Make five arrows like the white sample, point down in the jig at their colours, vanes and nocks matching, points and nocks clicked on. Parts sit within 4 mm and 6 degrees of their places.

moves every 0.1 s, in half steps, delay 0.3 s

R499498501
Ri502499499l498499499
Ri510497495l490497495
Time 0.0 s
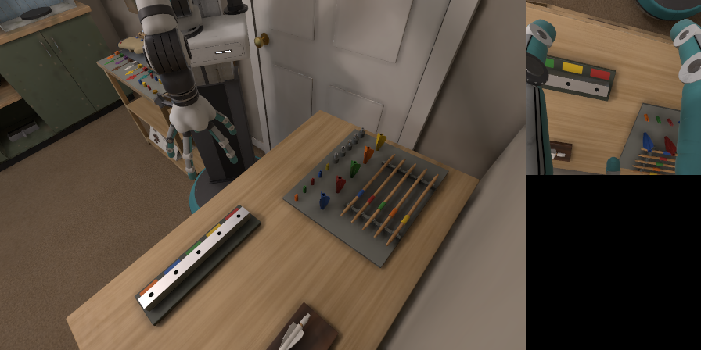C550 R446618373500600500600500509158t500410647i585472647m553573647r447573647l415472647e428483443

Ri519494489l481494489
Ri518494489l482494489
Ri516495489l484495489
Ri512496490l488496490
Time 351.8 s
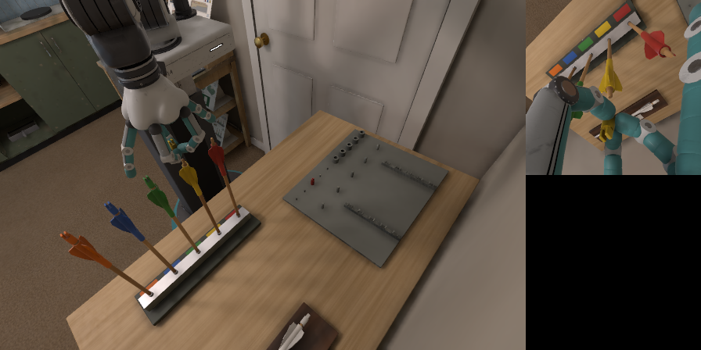C550 R447587338502600498572497431006t500489632i599468640m505507630r492510631l411471645e418475423

R500510500503492503500
R500506497
R497506497
R499508499
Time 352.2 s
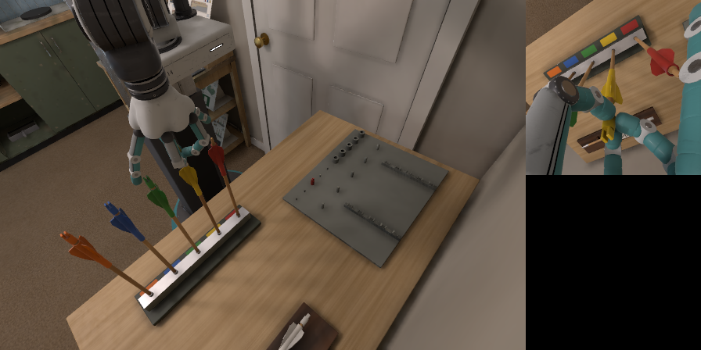C550 R447590339497600503580504440006t500489632i599468640m505508631r492510632l411471645e419476420

R499510499
R499510501
R497510503
R498510506
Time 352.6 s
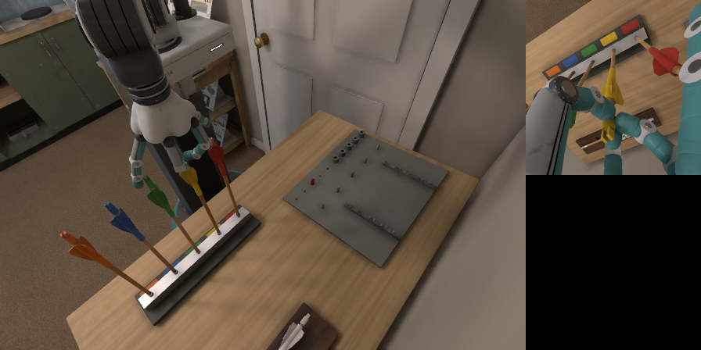C550 R448592338497600503580504440006t500489632i599468640m505508631r492510632l411471645e420477418

R499510504t499502500m498499498r505494495
hold
R497508503r505493494
Rt499500503r505492493
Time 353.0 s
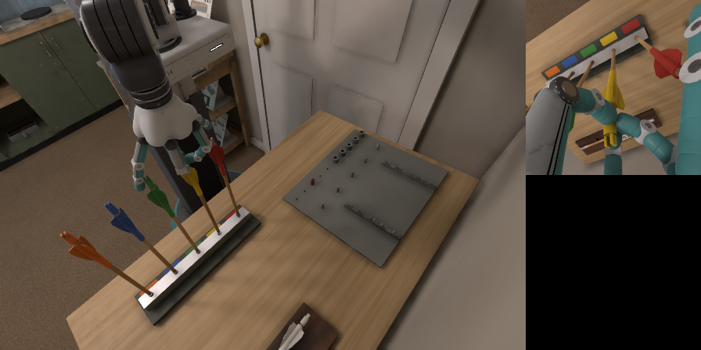C550 R448593338497600503580504440006t500492628i599468640m505508631r491511633l411471645e420477418

hold
hold
R499504501
R499500501
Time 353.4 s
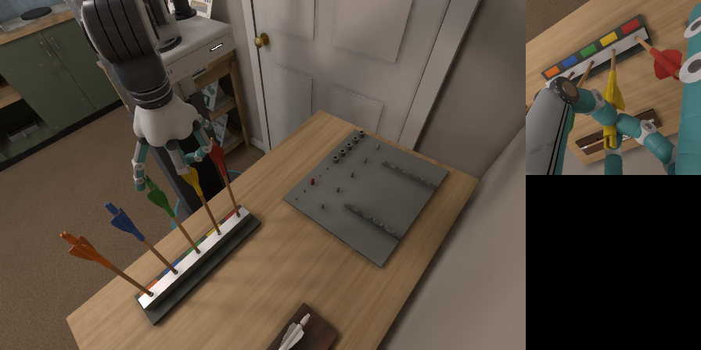C550 R448593338497600503580504440006t500492628i599468640m505508631r492511633l411471645e420477418

R499496501t499499503m497498497r506492492
R497492503
R497492503
Rt499503499m498499499
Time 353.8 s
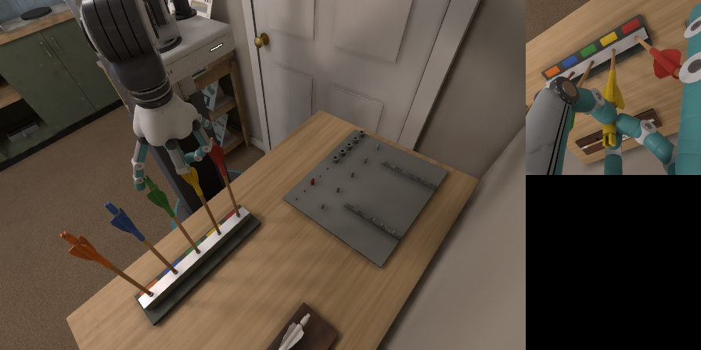C550 R448593338497600503580504440006t500490630i599468640m505508630r492511632l411471645e420477418

hold
Rt499505497m499498500r504494496
hold
R497496500t499505496m500498499r503495496
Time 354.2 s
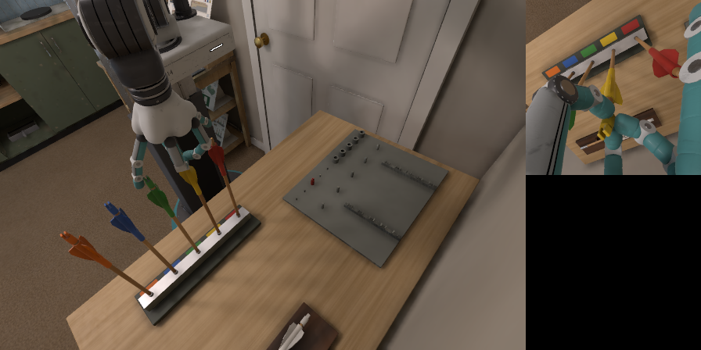C550 R448592338497600503580504440006t500488633i599468640m505507630r493510630l411471645e420477419

R497492500
R499490501
R497490503
R497492503
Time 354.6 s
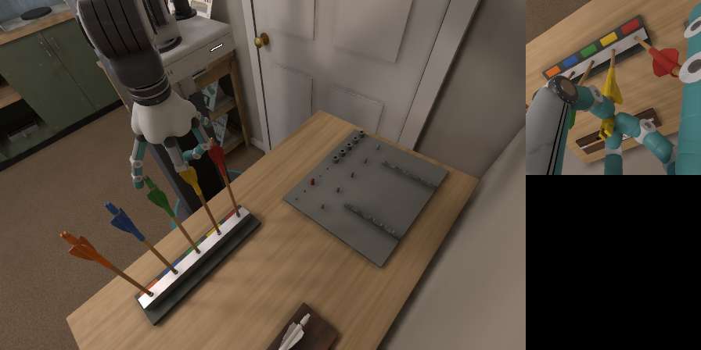C550 R447591338497600503580504440005t500488633i599468640m505507630r493510631l411471645e420477419

hold
Rr502495497
hold
R499498501
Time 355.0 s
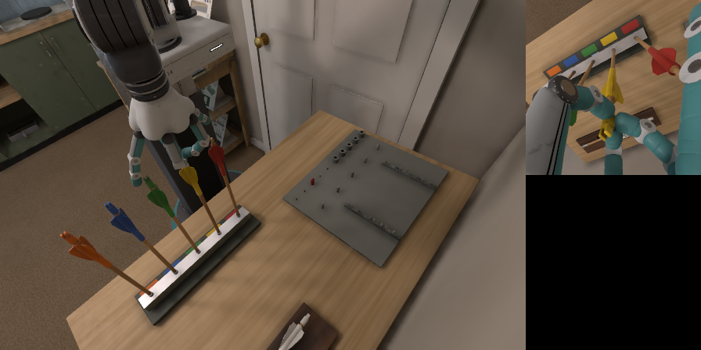C550 R447590338497600503580504440005t500488633i599468640m505507630r493510631l411471645e420476420

hold
R499496501
R499490501
R499484499
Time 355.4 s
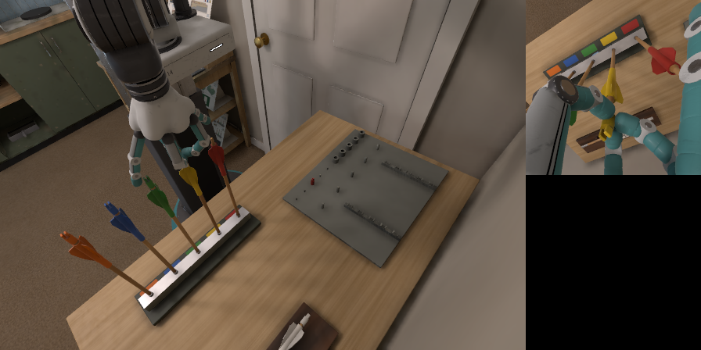C550 R448590338497600503580504440006t500488633i599468640m505507630r493510631l411471645e420476419

R500480497
R500482497m498498498r502495497
R500488497
hold
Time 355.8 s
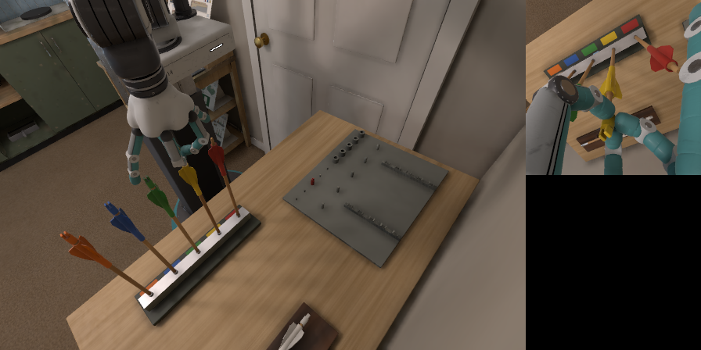C550 R448587338497600503580504440006t500488633i599468640m505507630r493510631l411471645e419476420

hold
R498502506503508503500
R496506507505518507500
R496512507505526512500
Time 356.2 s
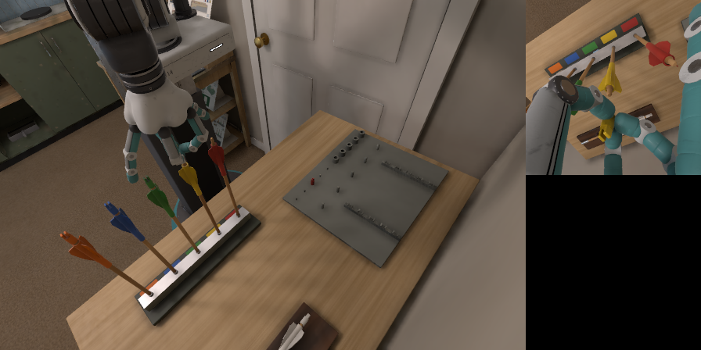C550 R448586337497600503580504440006t500488632i599468640m505507630r492510632l411471645e419476420

R495516509506532514500
R496516507506526511500t499505496r502496497
R496514504502516507500
R497510503500508503500
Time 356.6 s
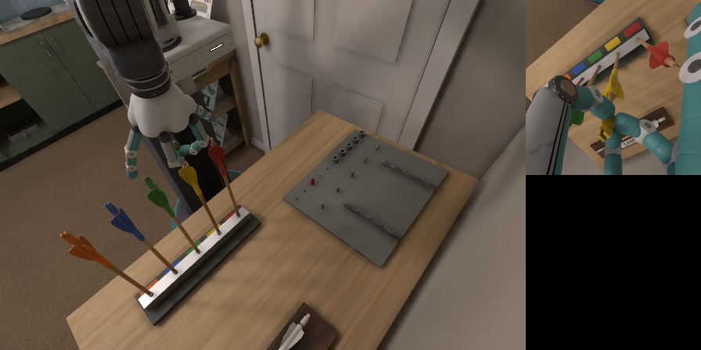C550 R447588339491599509567513427006t500488632i599468640m505507630r492510632l411471645e421478417

R497506503
hold
hold
hold
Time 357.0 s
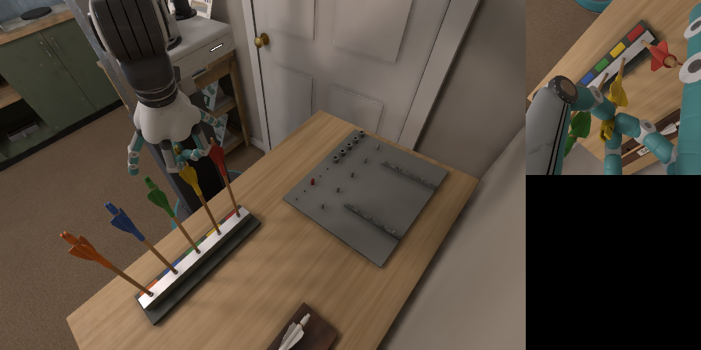C550 R447591339488599511560516422006t500489632i599468640m505507630r492510632l411471645e422479415

R499500501499500501500m498497497r502496498
R499502501496500502500
R499504504494500500500
R499504504493500499500
R499502501494500500500
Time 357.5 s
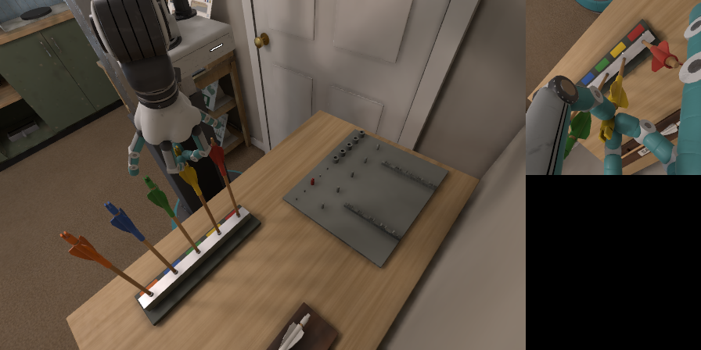C550 R447592339488599509560515422006t500489632i599468640m505507630r492510632l411471645e422479416

R499502499
R497502497
R497502497
R497502500
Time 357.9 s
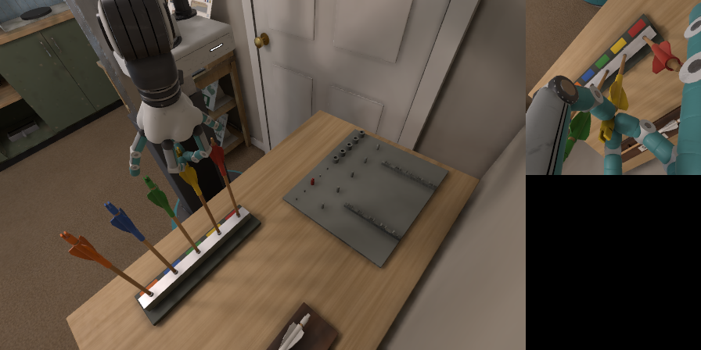C550 R447593339488599506560512421006t500489632i599468640m505507630r492510632l411471645e422478417

R499502501
R499502501
hold
hold
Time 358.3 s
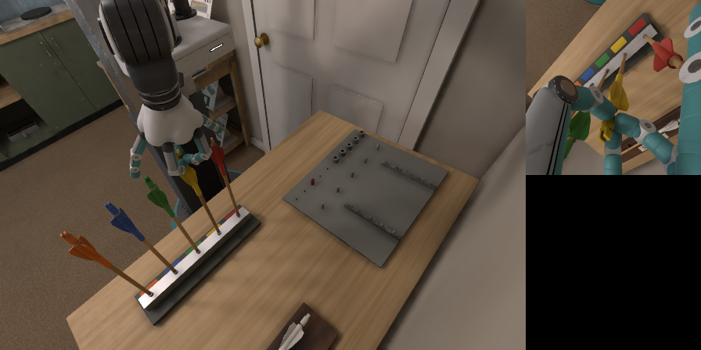C550 R447593339488599506560512421006t500489632i599468640m505507630r492510632l411471645e423479416

hold
R497500503494496500500
R497502503490494502500
R499502504490494502500
R500504503492496500500
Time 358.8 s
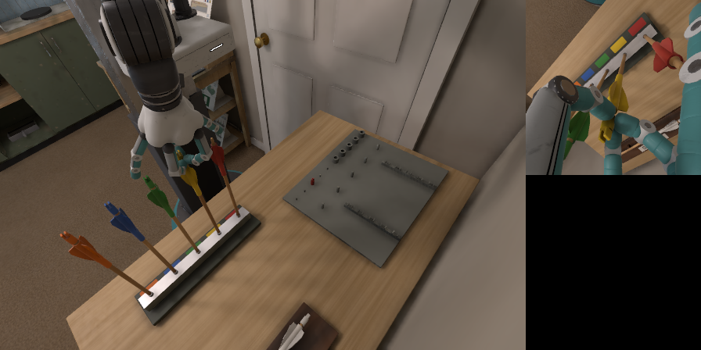C550 R447594339487599506561512421006t500489632i599468640m505507630r492510632l411471645e422478417

R499504501494498500500
R497506500t499504498m498496496
R497506500
R499504501
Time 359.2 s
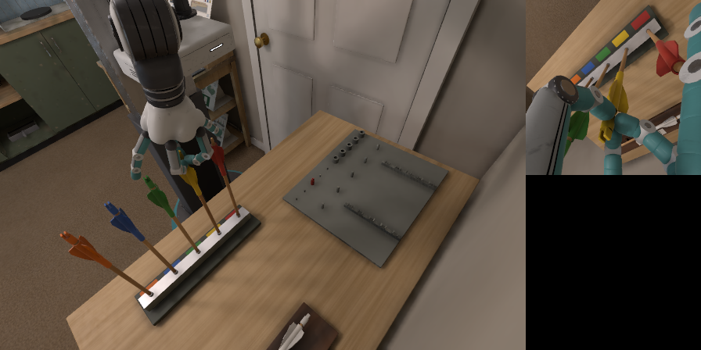C550 R447595339486599498564508423006t500489632i599468640m505507630r492510632l411471645e422477419

R497502503
R497504503
hold
hold
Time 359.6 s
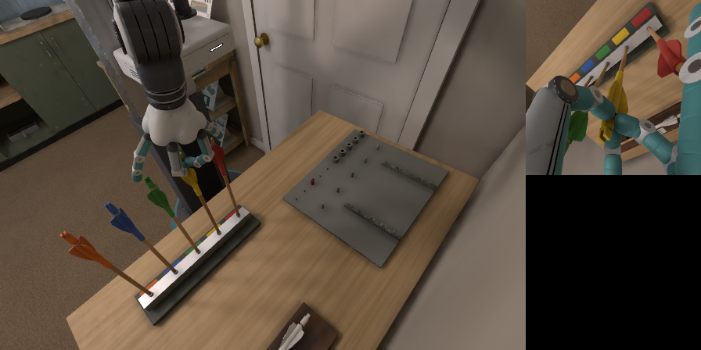C550 R447596339486599498564507423005t500489632i599468640m504507629r492510632l411471645e423478418

R499498501
R499494501
R497492500
R497490500
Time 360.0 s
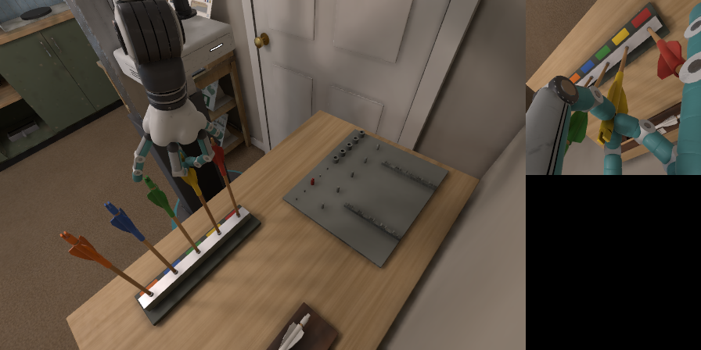C550 R447596339486599498564507423005t500489632i599468640m505507629r492510632l411471645e423478418

hold
hold
hold
R499502501500498500500
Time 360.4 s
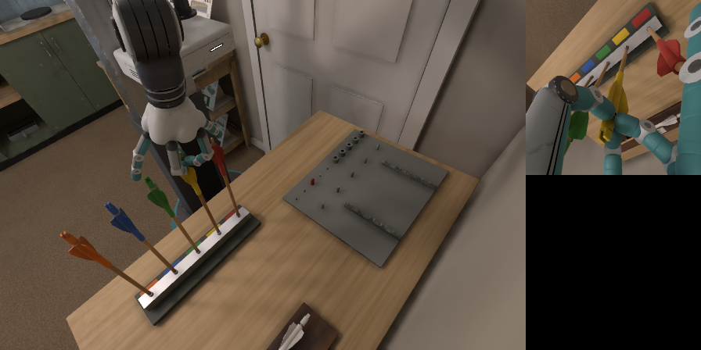C550 R447595339486599498564507423005t500489632i599468640m505507630r492510632l411471645e422477419

R499506501501494501500t499503498m498498497r502497498
Rt500501499m499499499r501499499
R499502501t500499500m500501500r499500500
Rr499500500
Rt500499500m501501500r499501500
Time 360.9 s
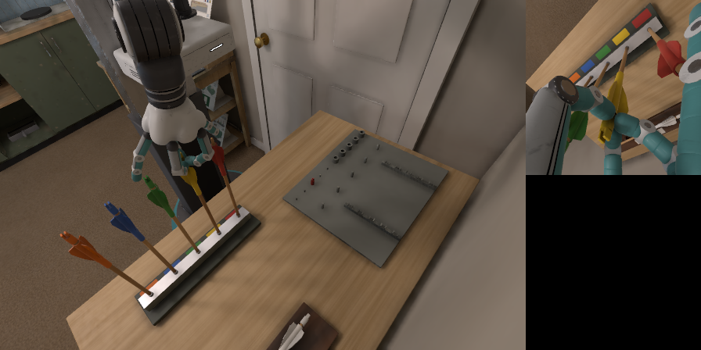C550 R447596339485599499565508425006t500489632i599468640m505507630r492510632l411471645e423478418

Rt500499500m501501500
Rt500497500m502503500r498503500
R497498503t500495499m503504500r497504499
Rt500496500i502499499r498503500l497499499
Ri507498494m503504502r500501500l487496493
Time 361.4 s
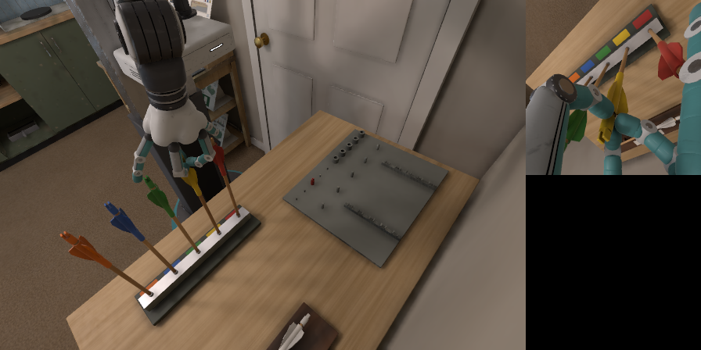C550 R447596339485599498566508425010t500486633i599468640m506508630r491512632l411471645e423478418

Ri506498495l485495491
R499492501m502503502l488496492
R499482501i511496491l491497493
R500466500m501501501l491497493
